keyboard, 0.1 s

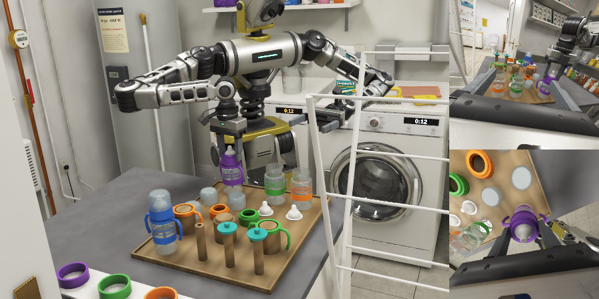R -22 523 1326, 0 100 0, -74 0 67, 57. L 222 460 1361, -71 0 -71, -71 0 71, 110. Base. Camera 655, -3 36 93, 100 8 0

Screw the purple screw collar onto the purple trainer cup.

R> e9 x10
